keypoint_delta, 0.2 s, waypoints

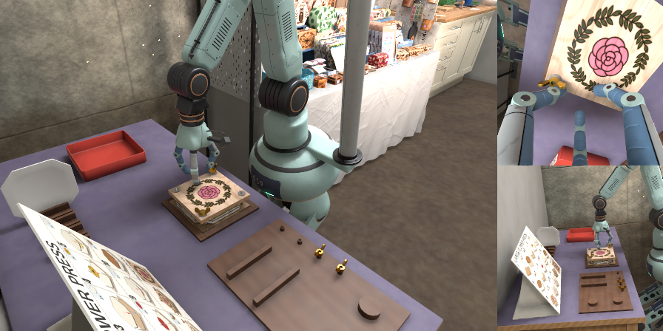R -132 492 722, 0 100 0, -82 0 -57, 48, tips 0 -32 147, 27 16 147, -28 16 147. Base. Camera 560, 1 54 84, 100 -1 0

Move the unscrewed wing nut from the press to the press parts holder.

R515500483498500508500500491t500500500i500500500m500500500 B500500500
